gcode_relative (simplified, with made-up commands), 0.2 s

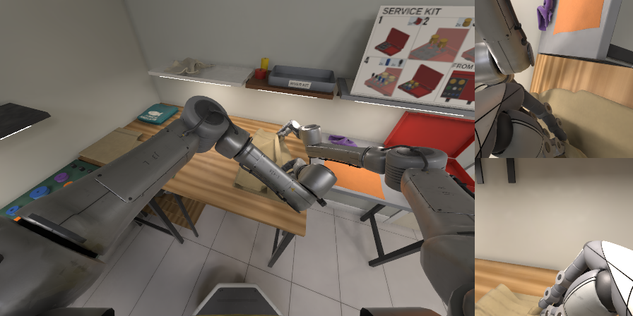R 875 -249 73, 39 50 -78, 91 -36 23, 0, tips 17 40 133, 25 50 134, 7 50 135, -11 51 132. L 557 -201 85, 36 48 -80, -80 60 0, 0, tips 19 -52 133, 28 -63 134, 5 -60 136, -11 -57 132. Base. Head 0 45. Camera 138 -3 615, 70 0 -71, 0 -100 0

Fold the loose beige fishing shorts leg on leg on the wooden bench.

T1 G91 G1 X-3.2 Y-7.9 Z-7.4 A0.9 B0.9 C0.0 S0.0
T2 G91 G1 X-4.7 Y-12.7 Z-12.0 A0.8 B-0.4 C-0.3 S0.0
